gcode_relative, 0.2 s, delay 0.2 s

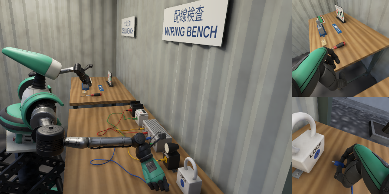R 422 -744 31, 38 -11 -92, -26 -97 1, 2, tips 19 34 106, 18 57 108, 7 45 63, -10 43 56, -22 42 51. L 512 406 172, 40 -15 -90, -34 -94 0, 15, tips 17 -26 107, 17 -68 108, 6 -44 74, -10 -40 66, -21 -39 59. Base. Camera -32 -1244 625, 54 79 -30, 84 -55 5

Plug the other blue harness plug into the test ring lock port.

T1 G91 G1 X17.4 Y-5.7 Z-1.3 A0.0 B0.0 C0.0 S0.0
T1 M100 (thumb) 0.0 1.1 -0.4
T1 M100 (index) 0.0 -1.1 -0.4
T2 G91 G1 X0.0 Y0.0 Z0.0 A0.0 B0.0 C0.0 S15.3
